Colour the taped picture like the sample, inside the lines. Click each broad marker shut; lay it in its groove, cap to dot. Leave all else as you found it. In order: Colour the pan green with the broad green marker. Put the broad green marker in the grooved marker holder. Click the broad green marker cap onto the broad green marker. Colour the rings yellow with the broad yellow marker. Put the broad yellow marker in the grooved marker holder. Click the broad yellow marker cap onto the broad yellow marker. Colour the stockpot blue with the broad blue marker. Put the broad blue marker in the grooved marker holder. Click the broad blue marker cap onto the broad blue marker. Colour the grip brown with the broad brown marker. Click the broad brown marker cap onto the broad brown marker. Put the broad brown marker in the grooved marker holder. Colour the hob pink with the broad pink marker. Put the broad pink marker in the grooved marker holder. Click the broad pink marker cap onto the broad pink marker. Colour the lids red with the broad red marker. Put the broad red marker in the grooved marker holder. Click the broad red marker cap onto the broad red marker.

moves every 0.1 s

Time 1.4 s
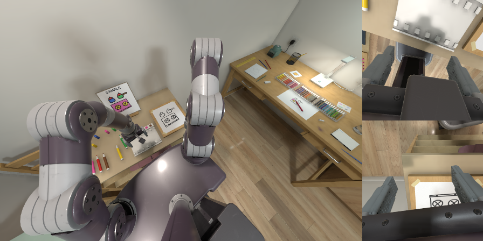C561 R522684346500600501425500434094e521558338 L439679314500600499575500567094e442559281

R500499499500500500460 L500499499
R489500497501500500460 L491502493501499500500
R471502494502499500460e474502506 L477505484502497500500e494500497
R456503492503499500473e461503503 L464507476502494500500
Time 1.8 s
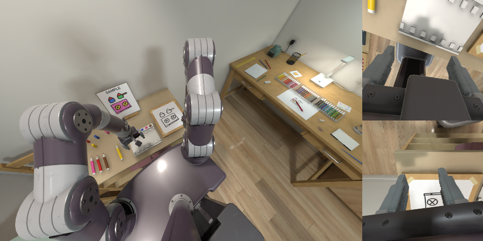C561 R513686345500600502426502433038e515558338 L432681309500600501573499569094e438560280

R449502492504498501500e456503496 L457509473503493501500
R446501490503498503500e455502490 L456510471503492502500
R445499490502497504500 L457509470503491502500
R446500489500497503500 L456509470502491502500
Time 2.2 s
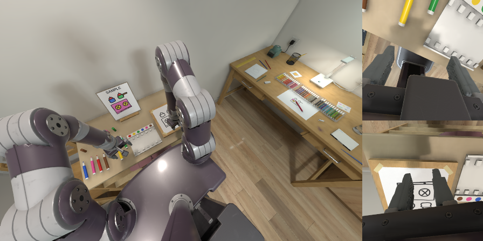C561 R491686342497600506428502431034e496559335 L414685298498600505563497577094e426560276

R447502488497497500500 L456509470502490502500
R447505487496497499500 L455510471502490503500
R448506486497497499500e466510480 L455510471502490503500e481505493
R447507486500498500500 L455510469501491503500
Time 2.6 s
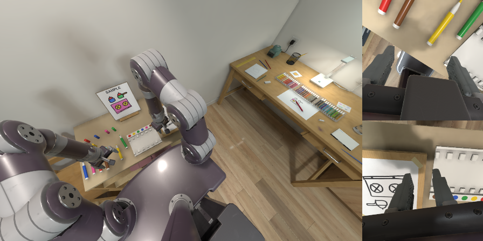C561 R471688337499600501430500428034e480561327 L398688288494600507553497585094e413563269

R446507487503499502500 L455509468501491503500
R446508486504499504500 L457508471502492503500
R447510484505500505500 L461507474501493503500
R448512484505501505500 L472504482501496502500
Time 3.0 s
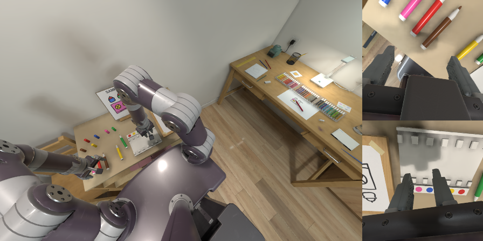C561 R445691331494600507431501428034e469567317 L380692275490599508542497591094e400567262

R448512484504502504500 L487500491
R449512485504502504500 Le506503492
R450513485504503504500 L499498500e509503493
R449514485505504505500 Le509503494
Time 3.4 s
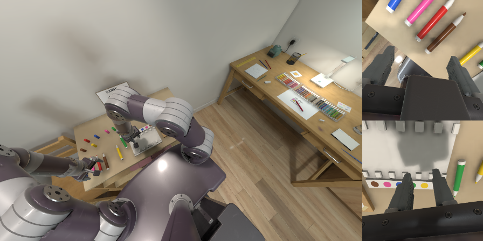C561 R422697324490599514428503431034e460577307 L378692274489599508542497591094e398567260

R449515485505505506500 Le509503495
R452514486505505507500 Le508503495
R457512488505505508500 L501499500500500500500e508503495
R471508492504503506500 Le508503495
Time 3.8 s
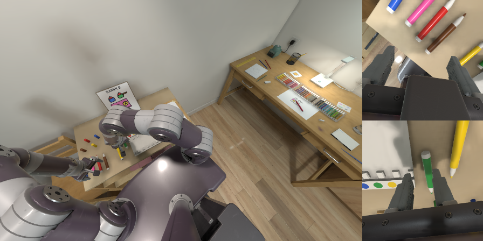C561 R405703319484596521423501436034e454590300 L378692274489599508542497591094e398567260

R488503496 Le508503495
Le508503495
Le508503495
Le508503495
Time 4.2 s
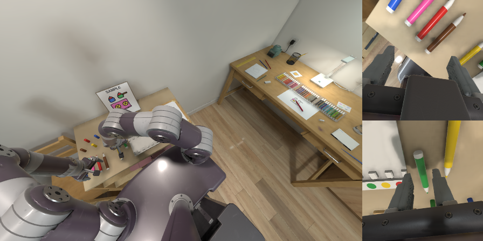C561 R401704318482596523422501437034e453592298 L378692274489599508542497591094e398567260

L501499500e508503495
Le508503495
R502498500 Le506502496
Le504502497
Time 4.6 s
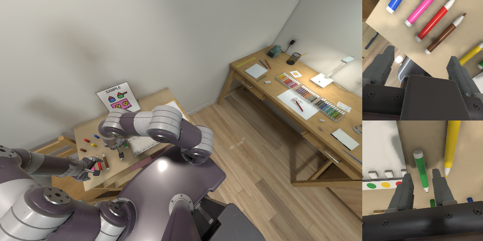C561 R402703318482596523422500437034e453592298 L378692274489599508542497591094e399567259

Le504502497
Le504502497
Le504502497
R501499500
hold
R500501502
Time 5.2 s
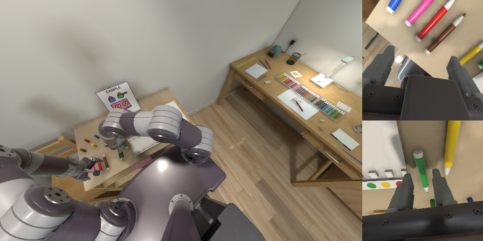C561 R402703318482596523422500437034e453592298 L378692274489599508542497591094e399567259

R494508510
R488514517500501501500
R487517519
R489517517
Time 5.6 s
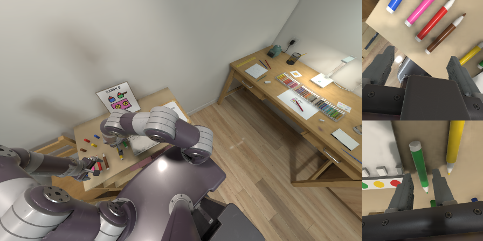C561 R397709324482596523422500438034e450599302 L378692274489599508542497591094e399567260

R493516511
R496513506
R499507503
hold
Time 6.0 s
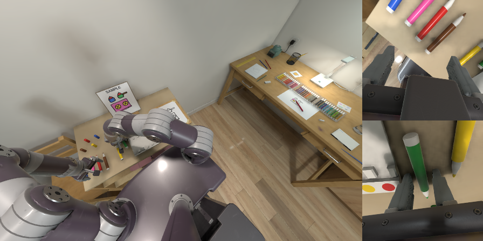C561 R395715328482596523422500438034e449606304 L378692274489599508542497591094e398567260

hold
R501499500500500500466
hold
hold
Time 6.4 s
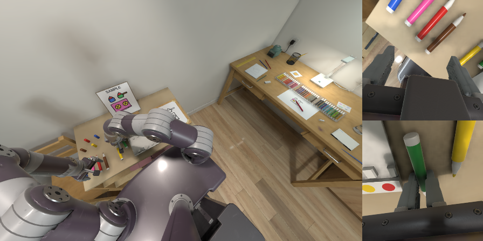C561 R395715328482596523422500438016e449606304 L378692274489599508542497591094e398567260

hold
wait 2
R503488502500498500500
R506477506501493499500 L501498503500500500460
R513473515502482497500 L500495518500503501460
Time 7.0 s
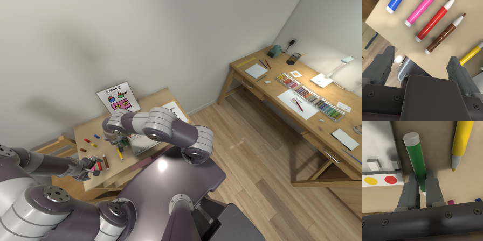C561 R396710329481596523425501434015e450601305 L378692275489599508542497591094e399567260

R520473525504471495500 L498493535499506501460
R524475530505466495500 L498491547499506501472
R525478531506464495500 L499491552499505502500
R525479530507464496500 L500495553498502504500
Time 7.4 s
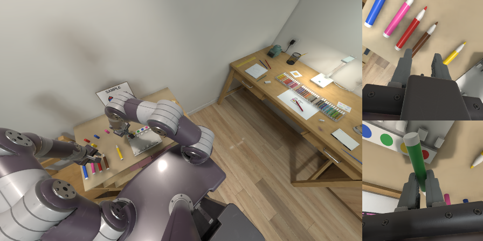C561 R403701339478595520458509410015e454587314 L376690290488599508548499588036e404568269

R525480528508464498500 L500499552498498506500
R525483526510465499500 L499505551500493508500
R525484525512465500500 L498510552501490509500
R524486523514466501500 L499514551502487510500
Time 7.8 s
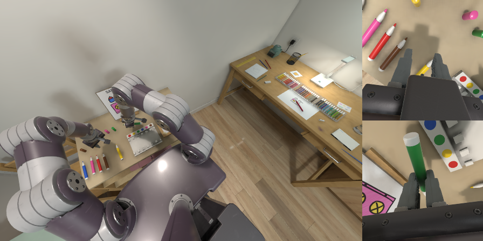C561 R415692352469593519516525405015e462578323 L375692315477597503541507591036e411577281

R524487521515466502500 L500515550504485510500
R524488520517467503500 L504514550506484510500
R524490520518468503500 L508512550507483509500
R525492519519469502500 L510509545507485508500
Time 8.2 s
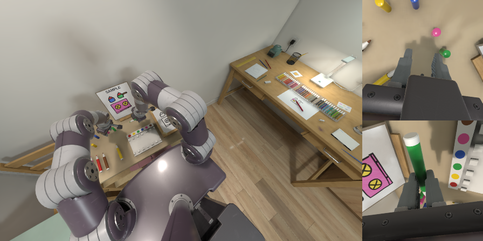C561 R425687361455586523556547432015e478577324 L376698337463593502518505598036e418594292

R525493519519469502500 L510507537507488506500
R524495519520470503500 L506503521505493503500
R523497519521470504500 L502501507
R523498519522471505500
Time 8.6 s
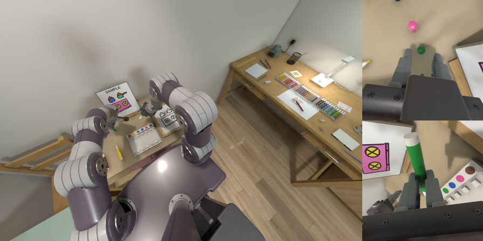C561 R436685370441577523575564481015e490581328 L379700347458591502506500600036e422602296

R524499519523472505500
R525501519524472505500
R525502519524472506500
R526504518524473507500
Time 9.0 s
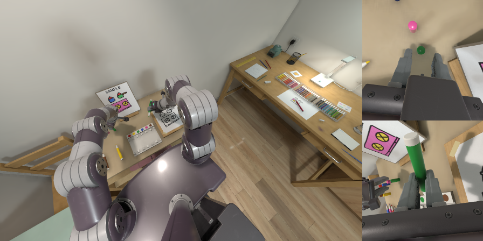C561 R446686379426564519566566535015e502589335 L379700347458591503506500600036e422602296

R527505517524474508500
R528505515524474509500
R530506514525474509500
R530506511525474510500
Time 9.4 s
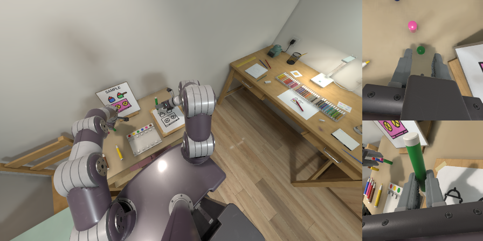C561 R459689386413549507536551578015e513603344 L379700347458591503506500600036e422602296

R530506509525475510500
R530505507526476510500
R530505505526477511500
R527504503523480512500
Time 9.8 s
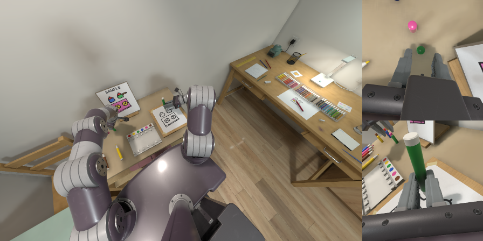C561 R472692389407536490496519598015e523619350 L379700347458591503506500600036e421602296

R522503502519485511500
R512501500511492506500
R503499499504497502500
hold
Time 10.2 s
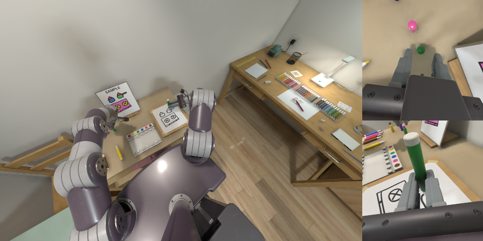C561 R479693390406529481480500598015e527628351 L379700347458591503506500600036e421602295

R499499498
hold
R500499499
L500498498
R499498498
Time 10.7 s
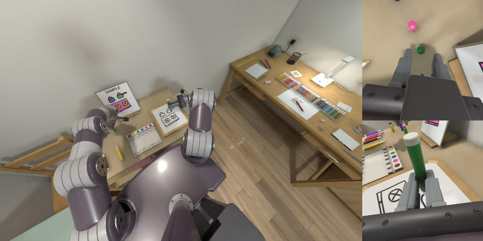C561 R479693390406529481480500598015e527628351 L379700347458591503506500600036e421602296

R499498497
hold
hold
R500499499
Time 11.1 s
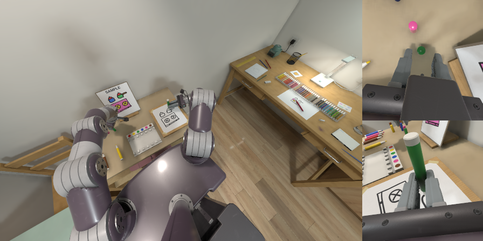C561 R478693390406529481481500598015e527628351 L379700347458591503506500600036e421602296

R501503500
R502509501e502510505 Le500500500
R503511501
R502509500
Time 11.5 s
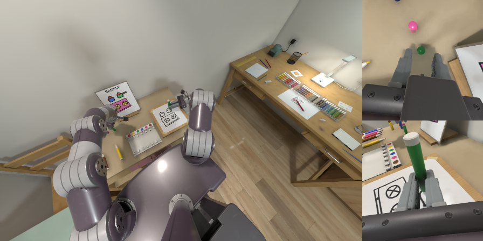C561 R479696390406529481480500598015e527630352 L379699347458591503506500600036e421601296

R499505498
R496501496
R493501494
R493501494
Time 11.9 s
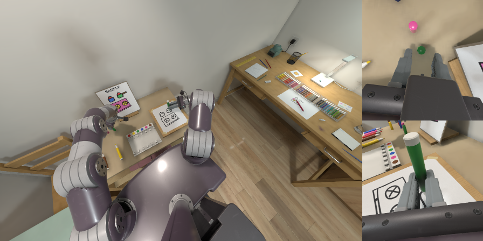C561 R478696390406529482481499598015e527631353 L378699347458591503506500600036e421601296

R494501495
hold
hold
hold
R496501496
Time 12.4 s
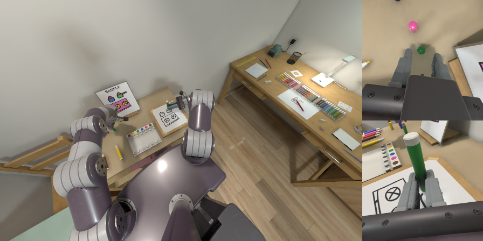C561 R477696389406529482481500598015e526630352 L378699347458591503506500600036e421601296

R494501495
R497501494
R502500495
R507500499
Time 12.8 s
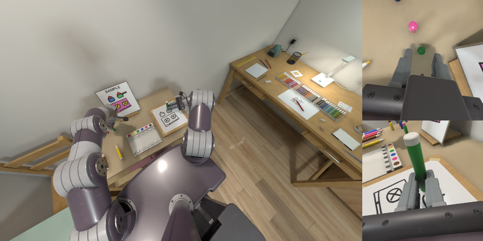C561 R476696388406528482481499598015e526629352 L379699347458591503506500600036e421601296

R511501504
R511500506
R507500505
R501501504
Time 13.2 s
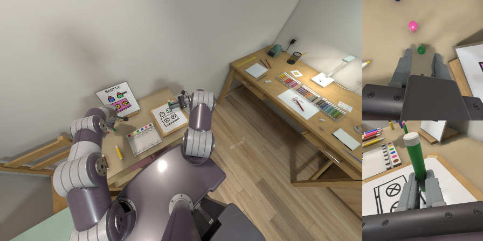C561 R480696391406528481480500598015e528631353 L379699347458591503506500600036e421601296

R496501502
R491501498
R489501493
R489501491
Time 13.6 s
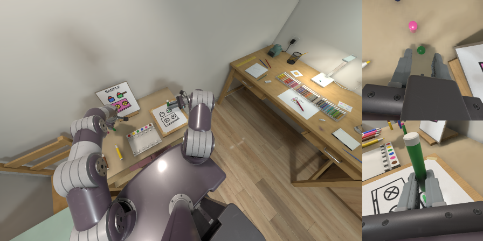C561 R477696391406529482481499598015e526631353 L378699347458591503506500600036e421601296

R491501491
R495500491
R499500490
R504500494
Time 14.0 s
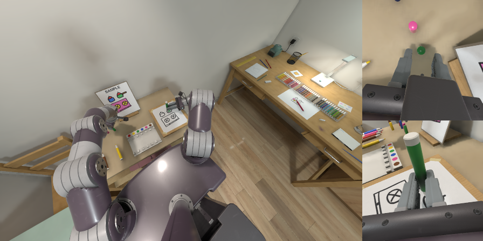C561 R476696387406529482481499598015e525629352 L379699347458591503506500600036e421601296

R509500498
R512501503
R512501506
R509500506
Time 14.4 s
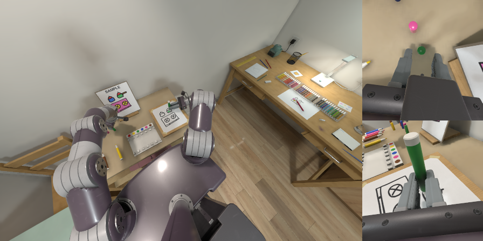C561 R480696389406528481480500598015e528631352 L379699347458591503506500600036e421601296

R506500506
R500500507
R495500507
R493500503
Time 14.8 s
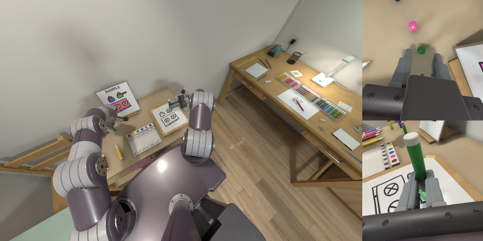C561 R480696392406529481480500598015e528632354 L379699347458591503506500600036e421601296

R492501498
R490501493
R489501490
R489501490
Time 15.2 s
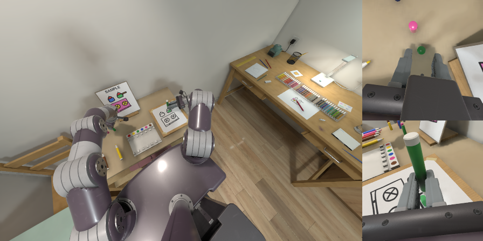C561 R476696390406529482481499598015e526631353 L378699347458591503506500600036e421601296

R490501491
R495501491
R502500490
R506500490
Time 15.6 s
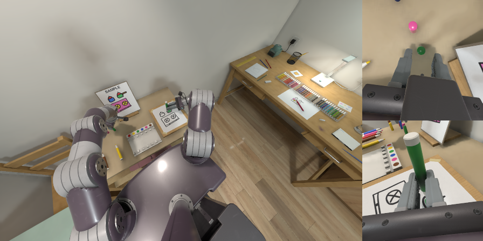C561 R475696387406529482481499598015e525629352 L379699347458591503506500600036e421601296

R507500492
R507500497
R508500501
R508500503
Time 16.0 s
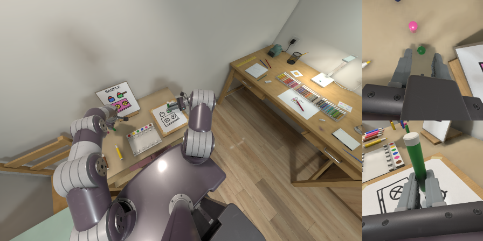C561 R478696387406528481480500598015e527629352 L379699347458591503506500600036e421601296

R509500505
R509500505
R508501505
R505500504
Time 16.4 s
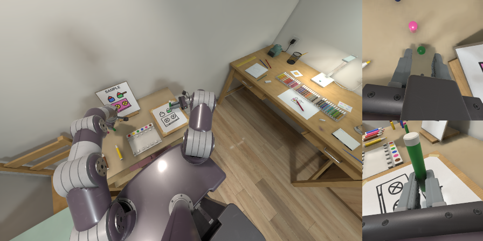C561 R482696390406528481480500598015e529631353 L379699347458591503506500600036e421601296

R501500504
R498500505
R495500505
R493500506
